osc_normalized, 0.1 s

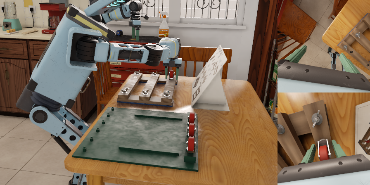R 602 33 824, 0 0 -100, 91 -42 0, 54. L 449 377 1020, 0 0 -100, 0 -100 0, 110. Base. Camera -22 -1631 1338, 23 92 -33, 97 -24 2

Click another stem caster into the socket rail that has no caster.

[0.000, 0.002, 0.098, -0.003, 0.001, 0.013, 0.02, 0.000, 0.000, 0.000, 0.000, 0.000, 0.000, -1.00, 0.000, 0.000, 0.000]
